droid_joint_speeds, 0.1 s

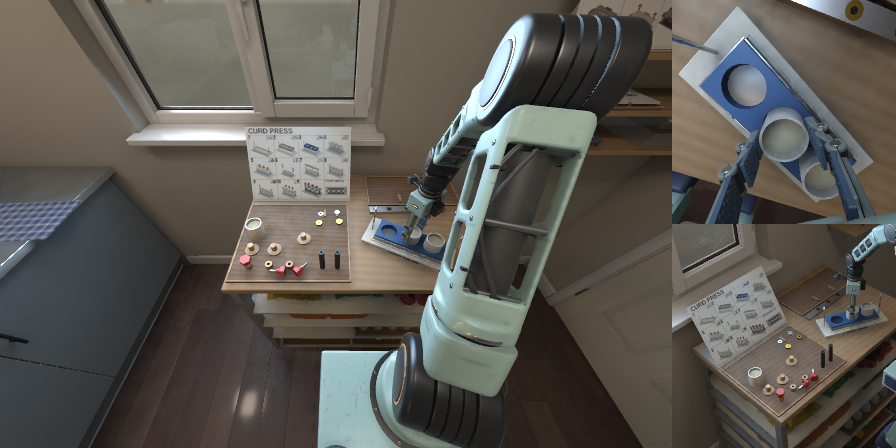R joints 16 32 1 109 -1 39 -51, 482 -126 961, 0 0 -100, 59 -81 0, 57. Torso joints 428. Base. Camera -2 136 1561, 65 0 -76, 1 -100 0

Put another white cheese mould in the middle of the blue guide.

[0.00, 0.00, 0.00, 0.00, 0.00, 0.00, 0.00, 0.48, 0.000, 0.000, 0.000, 0.00]
